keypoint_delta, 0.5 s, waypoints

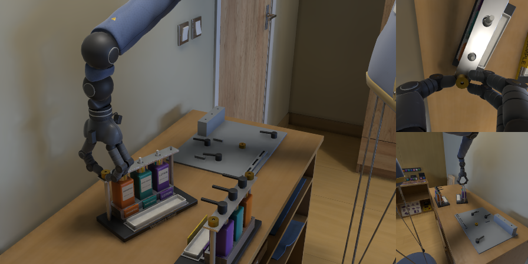R -249 676 1132, 0 100 0, 88 0 -47, 23, tips 0 -24 159, 15 21 160, -15 22 161. Base. Camera 841, 0 43 90, 100 -1 0

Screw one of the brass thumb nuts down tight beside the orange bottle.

R499500500501499474502499522t500500500i500500500m500500500 B500500500
